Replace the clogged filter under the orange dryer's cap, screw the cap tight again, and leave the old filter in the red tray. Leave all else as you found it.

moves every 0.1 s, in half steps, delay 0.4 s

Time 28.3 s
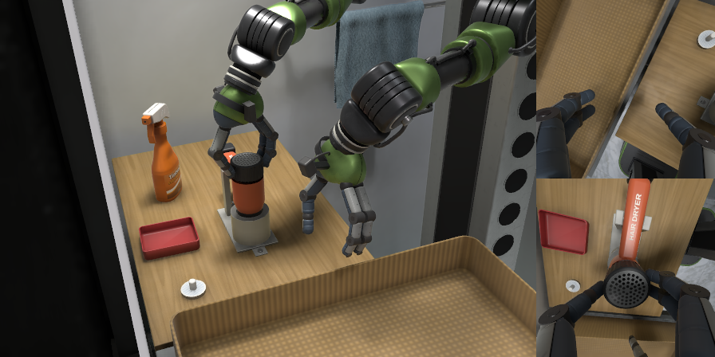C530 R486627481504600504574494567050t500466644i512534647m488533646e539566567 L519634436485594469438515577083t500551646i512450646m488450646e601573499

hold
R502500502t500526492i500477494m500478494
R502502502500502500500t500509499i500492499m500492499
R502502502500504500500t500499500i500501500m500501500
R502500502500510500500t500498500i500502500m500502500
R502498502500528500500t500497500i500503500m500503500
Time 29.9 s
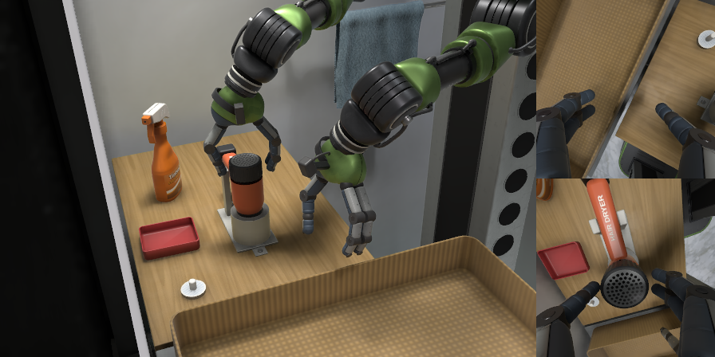C530 R486627482506600500600494494071t500455645i512544647m488543647e537561557 L519634436485594469438515577083t500551646i512450646m488450646e601573499

R501498504500634500500
R501498504500634500500
R501498504500630500500
R501496504502610500500
R501496504502586500500
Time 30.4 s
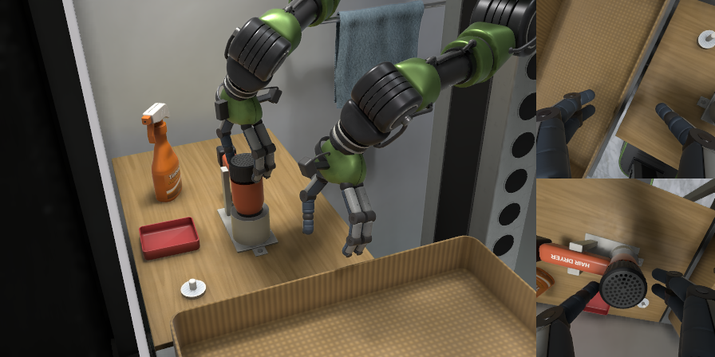C530 R486627481502600495547494412071t500455645i512544647m488543647e529550544 L519634435485594469438515577083t500551646i512450646m488450646e601573499

R501496504500552498500
R501498504
hold
hold
hold
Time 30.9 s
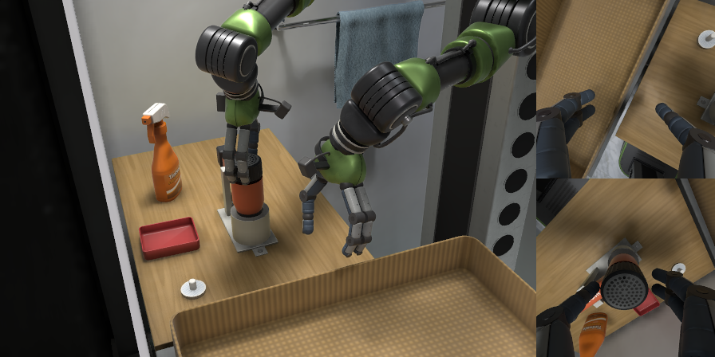C530 R486627482497600496463495407071t500455645i512544647m488543647e522542539 L519634436485594469438515577083t500551646i512450646m488450646e601573499

R502498502500498502500t500506501i500495500m500495500
hold
R501498504500496500500t500505500m500495500
Rt500505500i500495500m500495500
Rt500505500i500495500m500495500
R502498502500498500500t500505500i500495500m500495500
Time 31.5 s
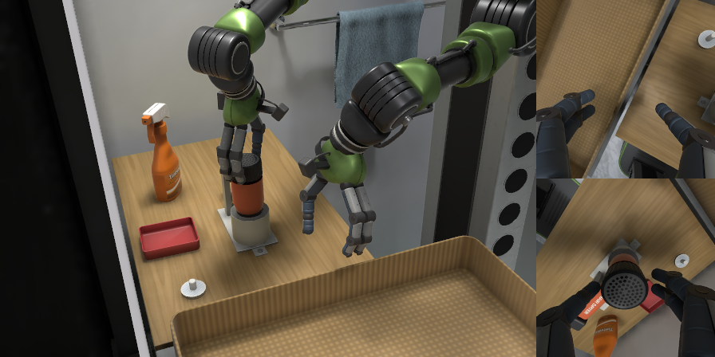C530 R486627482497600496461495408063t500460646i512540647m488540647e522542539 L519634436485594469438515577083t500551646i512450646m488450646e601573499

R502498502500494502500t500499500i500495500m500495500
R502498502500488502500i500495500m500499500
R502498502500470500500i500495500
R499498504500448500500i500494500m500501500
R499498504500416500500t500508499i500495499m500494499
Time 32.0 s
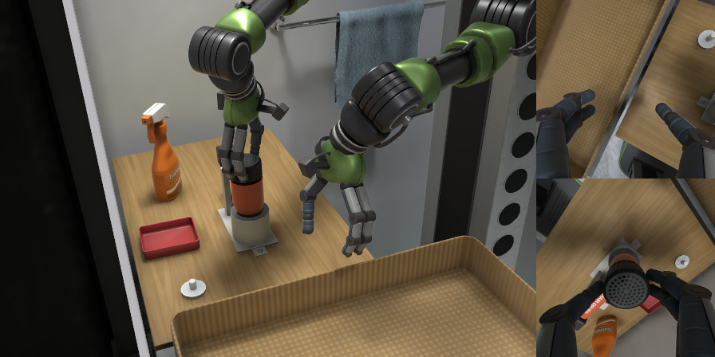C530 R486627482498600496463495407055t500463646i512535647m488535647e522542539 L519634436485594469438515577083t500551646i512450646m488450646e601573499

R499498504500392500500t500523494i500486496m500484496
R502498502500376500500t500535488i500476492m500474493
R502498502500368500500t500536487i500473491m500473492
R502496502502366502500t500536487i500471490m500472491
R502496502502366502500t500535488m500471492
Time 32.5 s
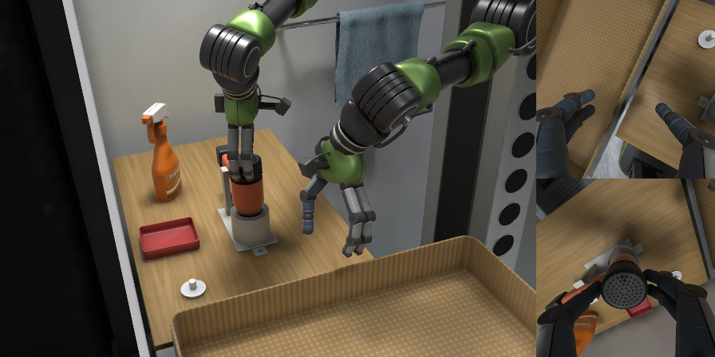C530 R485627482501600495516495402051t500464645i512532647m488533646e526546541 L519634435485594469438515577083t500551646i512450646m488450646e601573499

R502496502502368502500
R502496502500368500500
R502496502500368500500
R500496502500368500500
R502496502500368502500
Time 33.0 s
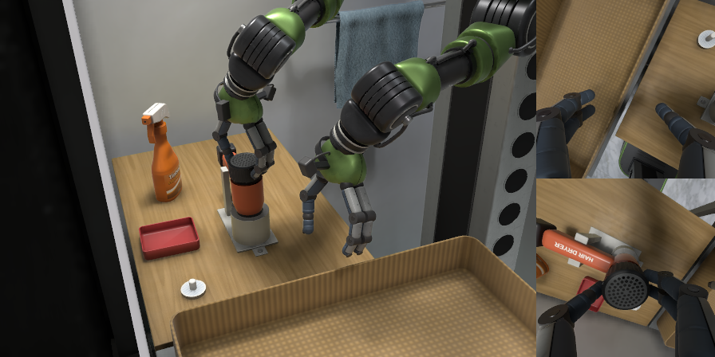C530 R485627481504600497588495452050t500465644i512532647m488533646e535558552 L519634436485594469438515577083t500551646i512450646m488450646e601573499

R500496502500372502500
R500494502498390502500
R500494502498414502500
R500496502498448500500
R500498502500476500500
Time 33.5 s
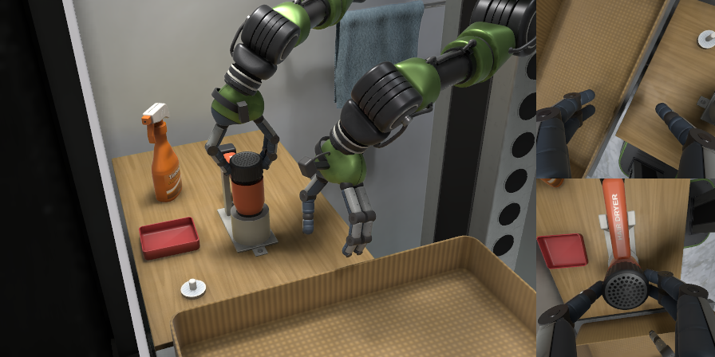C530 R486626481505600503588495548050t500465644i512532647m488533646e539565565 L519634436485594469438515577083t500551646i512450646m488450646e601573499

hold
hold
hold
R503492505
R503486505
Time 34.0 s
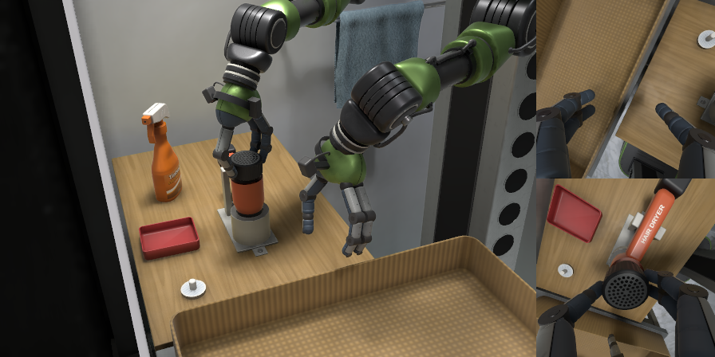C530 R485626481503600504562495578050t500465644i512532647m488533646e538566568 L519634436485594469438515577083t500551646i512450646m488450646e601573499

R501482504
R502484502
R502488502
hold
hold
hold
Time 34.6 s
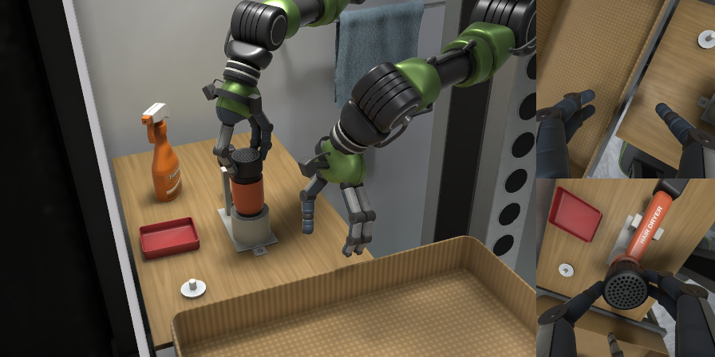C530 R485623482503600504562495578050t500465644i512532647m488533646e539566568 L519634436485594469438515577083t500551646i512450646m488450646e601573499

hold
R502488502 L496492509500502500500t500492500i500509500m500509500
R499474506 L487484520500506500500t500488500i500512500m500512500
R494454519497508503500 L475472538500512498500t500488500i500512500m500512500
R486442538494516507500 L461458555500518498500t500488500i500512500m500512500
R477436556489528512500 L449446573502522498500t500488500i500512500m500512500
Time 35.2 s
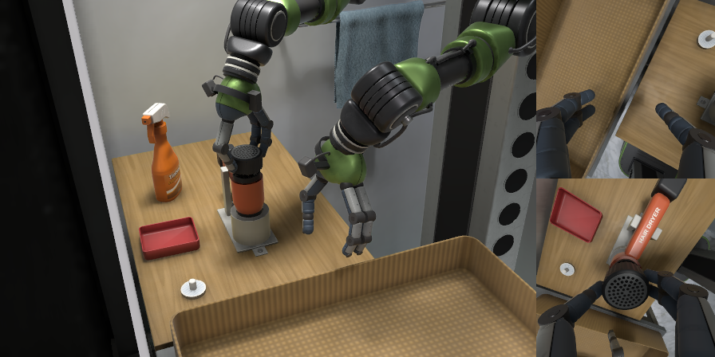C530 R485622481503600504562495578050t500465644i512532647m488533646e539566568 L519634436485594469438515577081t500549646i512452646m488452646e601573499

R471438565487534513500 L440438585502526498500t500488500i500512500m500512500
R470446569485538513500 L435436590502528498500t500488500i500512500m500512500
R471452565483540513500 L433438592502528498500t500488500i500512500m500512500
R474456564483540513500 L432442594502528500500t500496499i500502499m500502499
R474458564481540512500 L430448595502530500500t500486495i500511497m500511497
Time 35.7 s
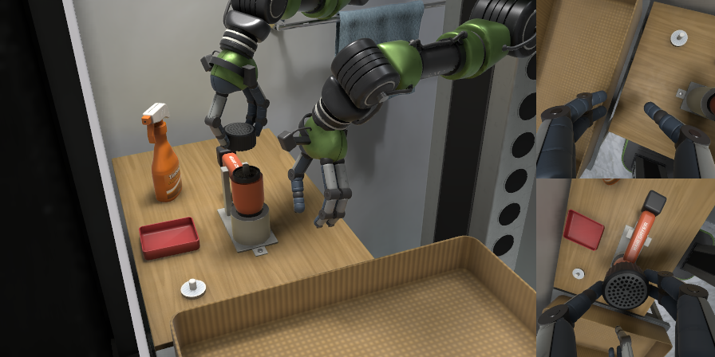C530 R482611489497600498572503569050t500465644i512532647m488533646e542569575 L510625448482594472449516585043t500530646i512470647m488470647e600573498

R473458566481538512500 L429460597502530500500t500496500i500505500m500505500
R470458569479538510500 L429476597502528500500t500488496i500509498m500509498
R468456569481536510500 L437504589502526500500t500503502i500499501m500499501
R471460567484530509500 L450528571502524500500t500495499i500504499m500504499
R478466553489522506500 L470538545502518500500t500488495i500510497m500510497
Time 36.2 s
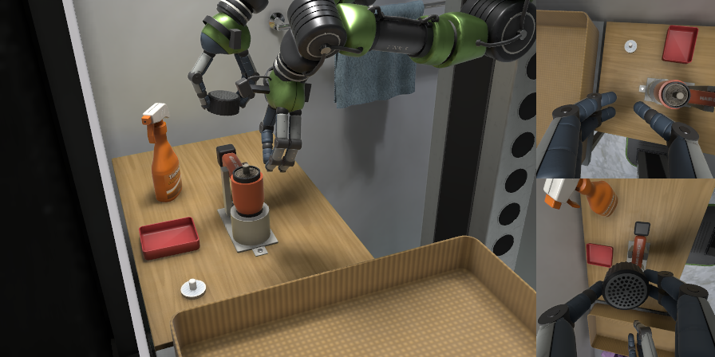C530 R475601503486598487588518543050t500465644i512532647m488533646e547572586 L495613468477595477469515594014t500515643i512483645m488483645e593573494

R486476538491514502500 L487534520502512502500t500500501i500500501m500500501
R492486519 L501522506t500507503i500496502m500496502
R498494510t500534488m500471490
hold
hold
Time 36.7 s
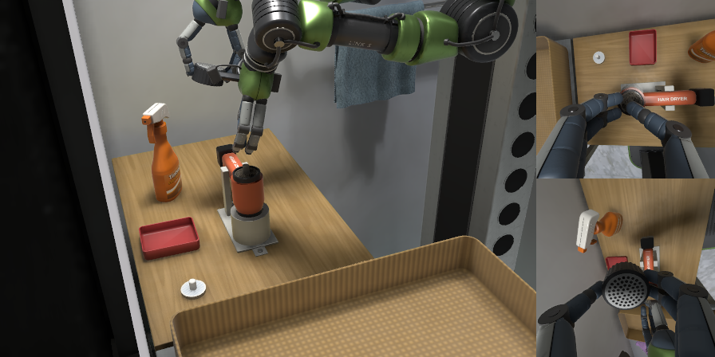C530 R469593516478595479594527521050t500465644i512532647m488533646e551573593 L484618482474595482484515598000t500506641i512491644m488491644e585572494

hold
hold
hold
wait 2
R502500498
hold
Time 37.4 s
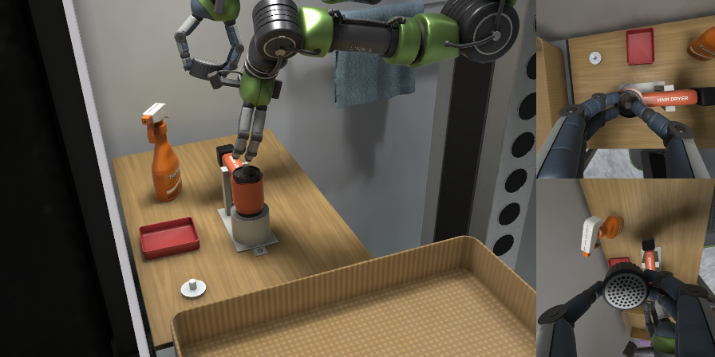C530 R468592517477595479594527520050t500465644i512531646m488532646e552573593 L485619482473595482485514598015t500517646i512484646m488484646e586572494

hold
R502498500
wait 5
L500506500
L500514502
L502524502
L501530504498500500500
L502530502
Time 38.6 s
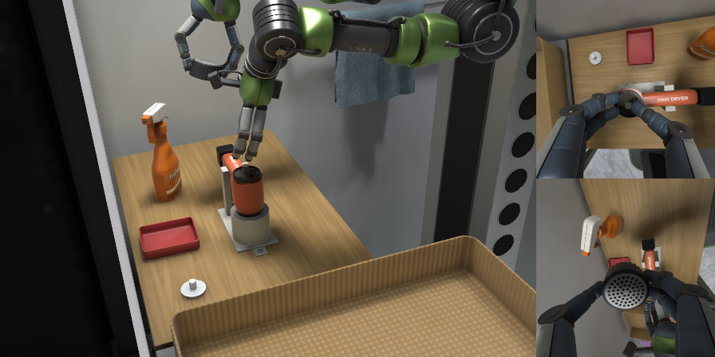C530 R468592516477595479594527520050t500465644i512531646m488532646e552573593 L484619482473595482485514598015t500517646i512484646m488484646e586572494

L502526502
L502516502
L502510502
hold
L502502500
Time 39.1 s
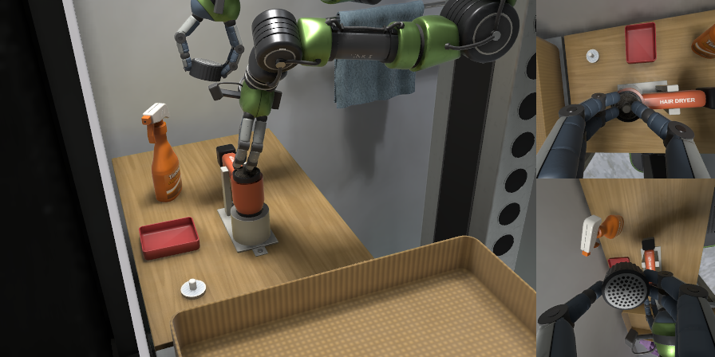C530 R468592516477595479594527520050t500465644i512531646m488532646e552573593 L484625482474595481485515598015t500517646i512484646m488484646e586572494

hold
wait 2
Lt500495500i500505500m500505500
hold
Lt500495500i500505500m500505500
Lt500495500i500505500m500505500
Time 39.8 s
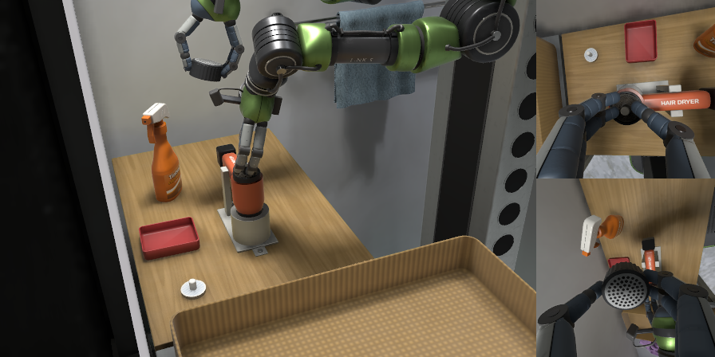C530 R468592516477595479594527520050t500465644i512531646m488532646e552573593 L484627482474595482485515598015t500516646i512484647m488484647e586572494

Lt500500499i500505500m500501500
Lt500501500i500505500
Li500505500m500500499
Lt500494499i500501499m500504499
Lt500491497i500502498m500506498
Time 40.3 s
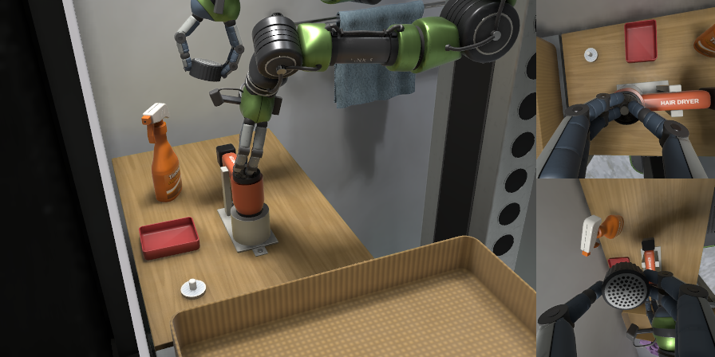C530 R468592516477595479594527520050t500465644i512531646m488532646e552573593 L484627482474595481485515598005t500512646i512491647m488488647e586572494

Lt500489496i500503497m500508497
L502496500m500509496
L502492500t500492497m500510497
L502486500t500493497m500510496
L502480502i500501500
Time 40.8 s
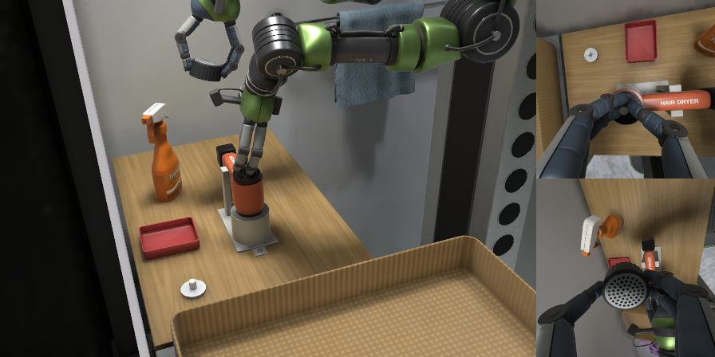C530 R468592516477595479594527520050t500465644i512531646m488532646e552573593 L484627482474595481485515598001t500510645i512496645m488488647e586572494

L502476502m500511496
L502472502
L502474500
L502482500
L502490500
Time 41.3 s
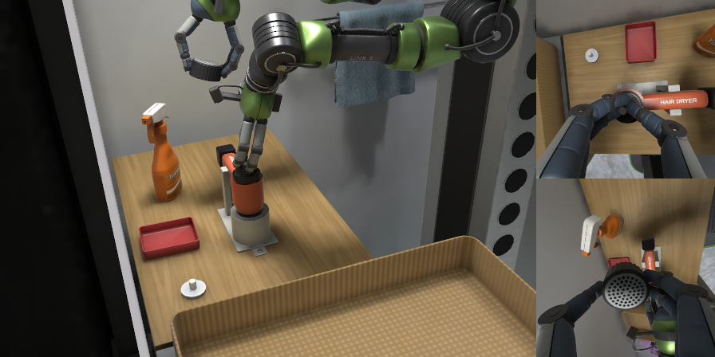C530 R468592516477595479594527520050t500465644i512531646m488532646e552573593 L484624482474595482485515598000t500509645i512497644m488487647e586572494

hold
hold
hold
L496486501
L488478499
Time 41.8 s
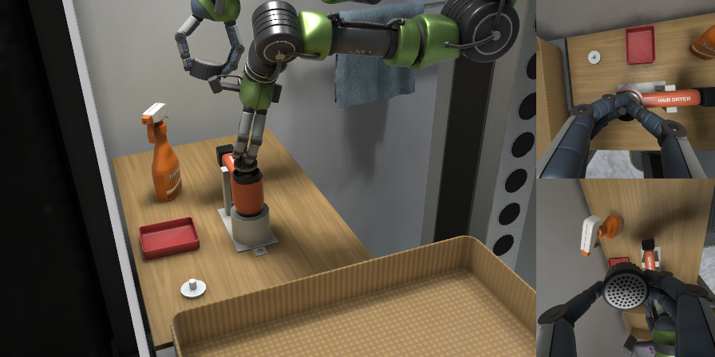C530 R468592516477595479594527520050t500465644i512531646m488532646e552573593 L484621482474595482485515598000t500508645i512497644m488487647e586572494

L458476497
L428488494
L403508493500502500500
L395526491
L395542491
L399548492
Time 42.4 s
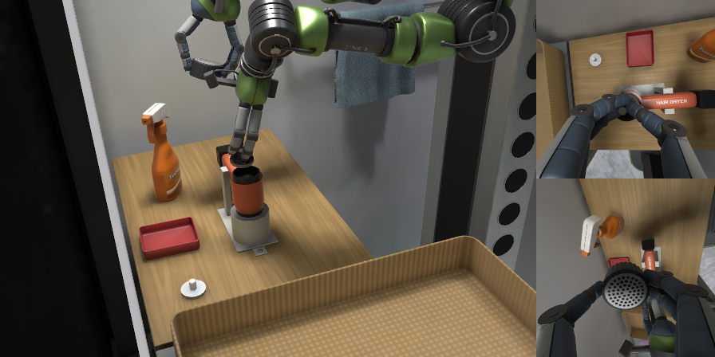C530 R468592516477595479594527520050t500465644i512531646m488532646e552573593 L480618482474595481485515598000t500508645i512497644m488487647e580571493

L406552492
L413550493502502502500
L432540493
L454526496t500495498m500512495
L478514497
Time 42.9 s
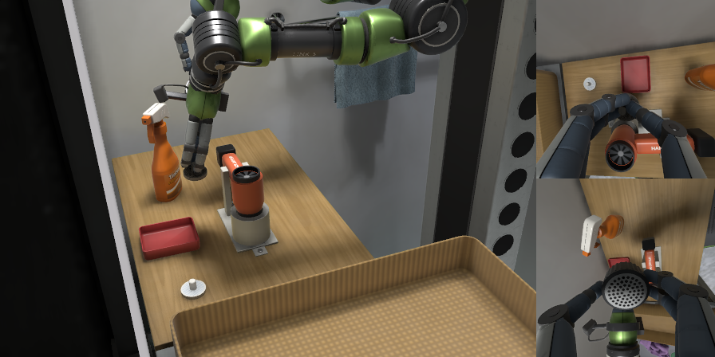C530 R468592516477595479594527520050t500465644i512531646m488532646e552573593 L457626480474595482486515598000t500508645i512497644m488487647e557563489

Rt500534489i500471490m500471490
L502500500
hold
hold
hold
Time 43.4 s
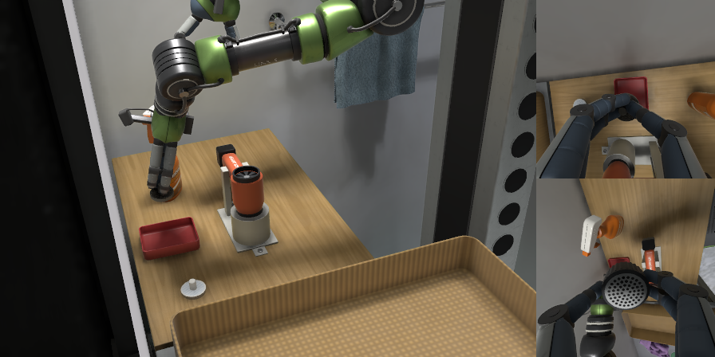C530 R468592516478595479594527520050t500465644i512531646m488532646e552573593 L445633479473595483487514598000t500509645i512497644m488488647e545556487

R500508500e498510498 L500508500e496506499
R502524500e498526498 L502524500e496522499
R502544500e500542500 L502544500e494538499
R502558500e500550500 L502556500e494546499
R502560500e500552500 L502560500e492548498
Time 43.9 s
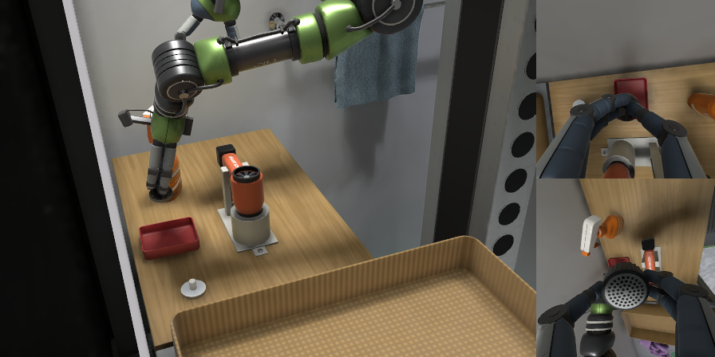C530 R468593516477595479594527520050t500465645i512531646m488532646e552573593 L445633479473595483487514598000t500509645i512497644m488488647e545556487

R502556500e500552500 L502556500e494548499
R502548500e498552498 L502546500e498550500
R504532501e497546495 L502530500e500548500
hold
R502502500
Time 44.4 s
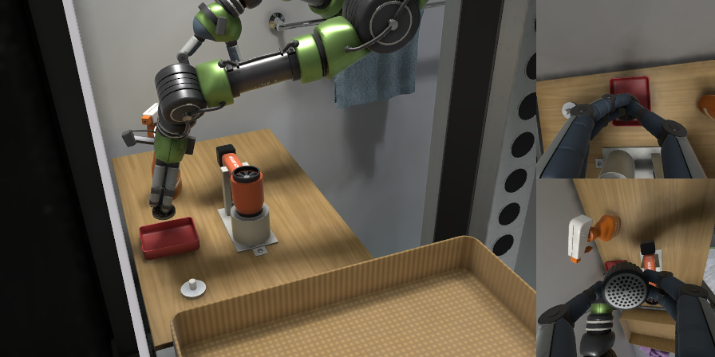C530 R468604516477595479594527520050t500465645i512531646m488532646e552583593 L445645479473595483487514598000t500509645i512497644m488488647e544566486

hold
hold
hold
L502510500
L502524498
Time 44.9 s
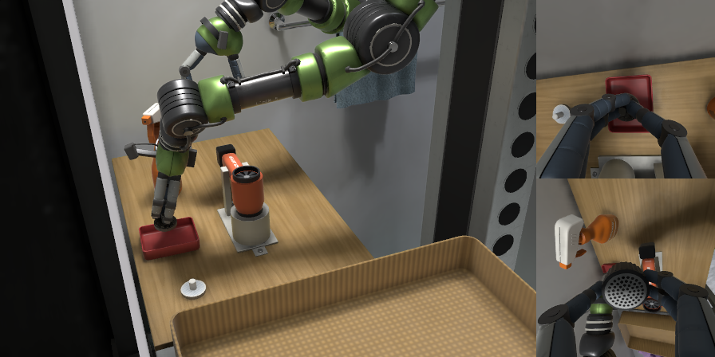C530 R468609516477595479594527520050t500465645i512531646m488532646e552589593 L445649479473595483487514598000t500509645i512497644m488488647e545572486

L502540498
L502548498
L502546498
L502536500
L502522500
L504514501
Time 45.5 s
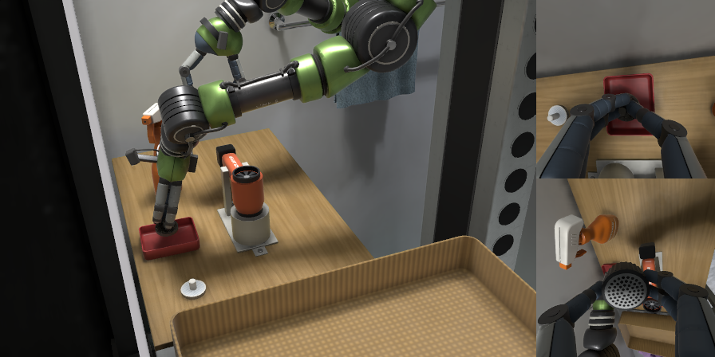C530 R468609516477595479594527520050t500465645i512531646m488532646e552589593 L445654478473595483487514598000t500509645i512497644m488488647e542570486

hold
hold
hold
hold
L502500500500500500500
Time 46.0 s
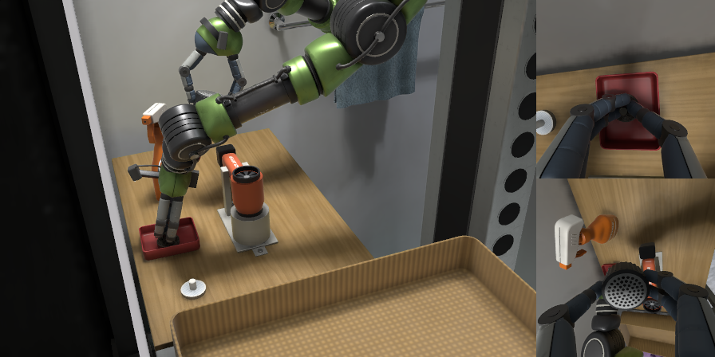C530 R468609516477595479594527520050t500465645i512531646m488532646e552589593 L444660478473595482487514598000t500509645i512497644m488488646e539567485

hold
hold
L502500500
hold
hold
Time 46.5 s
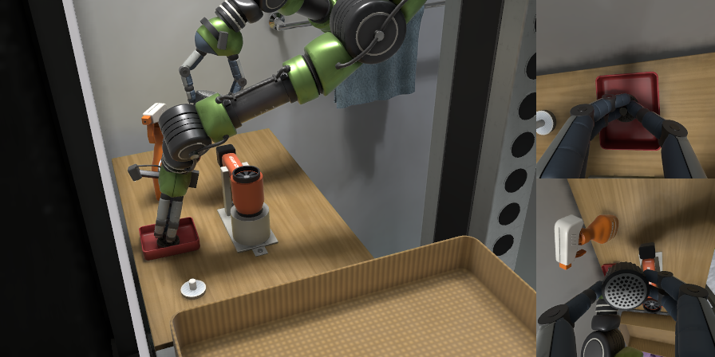C530 R468609516477595479594527520050t500465645i512531646m488532646e552589593 L444660478473595482487515598000t500509645i512497644m488488646e539567485

L502498500
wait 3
L506502501t500496499m500507498
L508506502t500499500m500501500
Lt500501500i500499500m500499500
L508504502t500503500i500497500m500497500
L508502502t500504500i500495500m500496500
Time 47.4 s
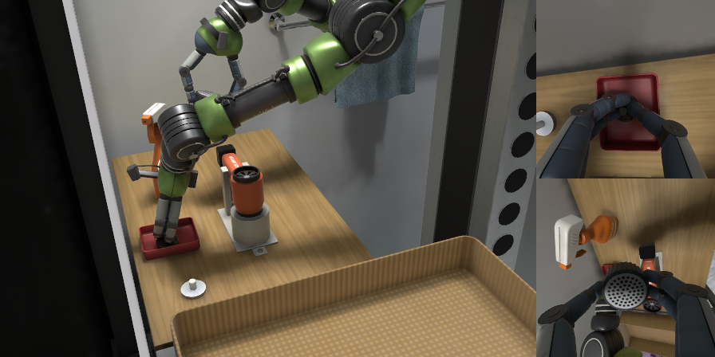C530 R468609516477595479594527520050t500465645i512531646m488532646e552589593 L444660478473595482487515598000t500509645i512497644m488488647e539567485

L506496501t500507500i500492501m500495500
L504486501500498500500t500508501i500491502m500495500
L502472498500496500500t500508501i500492502m500497500
L506448491500492500500t500504501i500494502m500501500
L513430478500490500500t500501500
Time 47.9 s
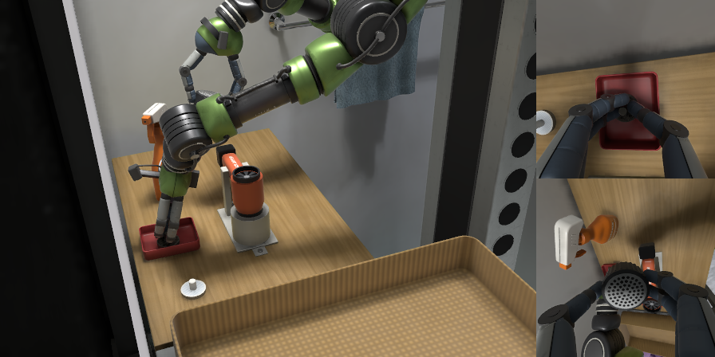C530 R468609516477595479594527520050t500465645i512531646m488532646e552589593 L445660478473595482487514598004t500511645i512494644m488485647e540568485

L522426454500486500500t500498500
L533436432498484502500
L542460413498484502500i500499500
L546482404498484502500
L545504399500484500500
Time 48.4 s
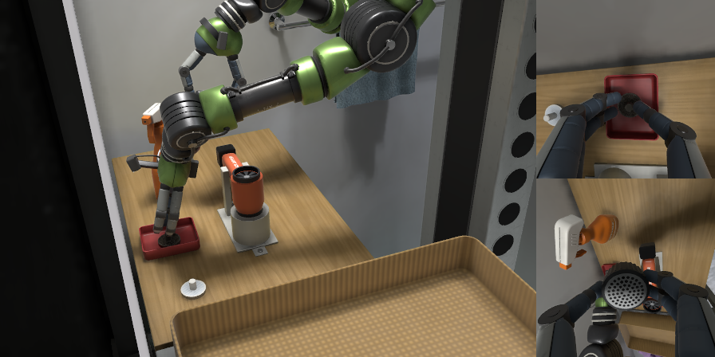C530 R468609516478595479594527520050t500465645i512531646m488532646e552589593 L446651476474595481482514597018t500519646i512485647m488483647e547573486

L544518401500484502500
L543530409498484502500
L538538422498486502500
L526536448498490502500
L514532472498492500500
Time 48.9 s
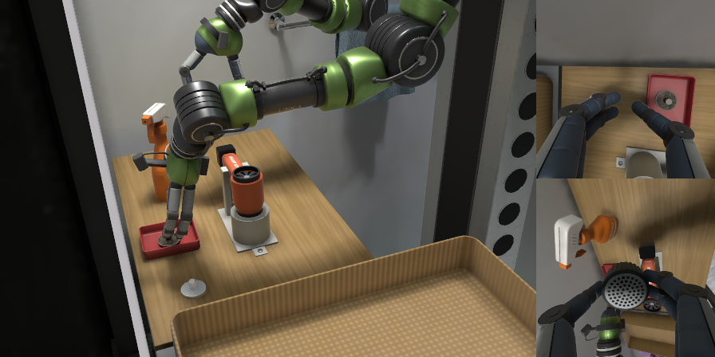C530 R468609516477595479594527520050t500465645i512531646m488532646e552589593 L455646454476594477469515594016t500517646i512484647m488483647e555577480

L506520493
hold
hold
hold
hold
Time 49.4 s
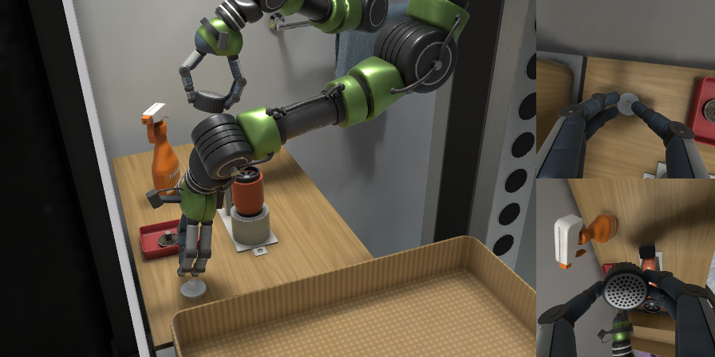C530 R468609516477595479594527520050t500465645i512531646m488532646e552589593 L461653443477594475462515591016t500517646i512484647m488483647e556577477

hold
hold
hold
hold
L500498502
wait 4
Rt500533490i500470489m500470489
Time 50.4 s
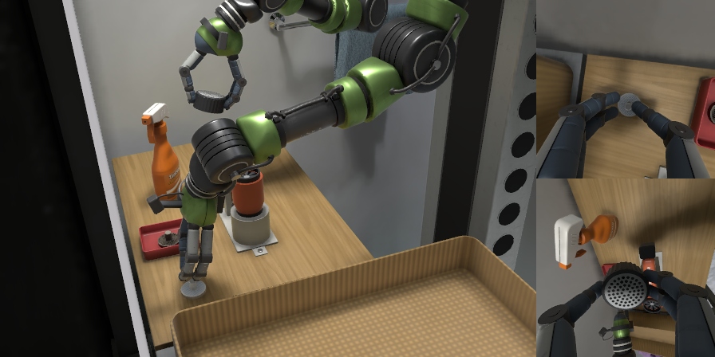C530 R468609516477595479594527520050t500465645i512531646m488532646e552589593 L460654443477594474462516591016t500517646i512484647m488483647e556577477

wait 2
L502504502
Rt500535489i500472490m500472490 L503510503
L503520505
L501526504500500502500
L502528502
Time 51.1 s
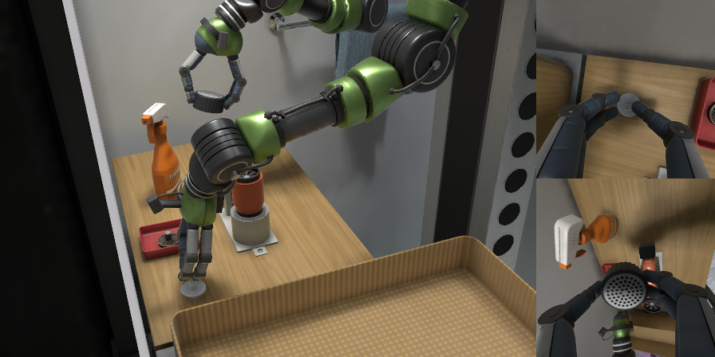C530 R468609516477595479594527520050t500464645i512530646m488531645e552589593 L460654443477594474462516591016t500517646i512484647m488483647e556577477

L502522502
L502514500
L502508500
L500504500
hold
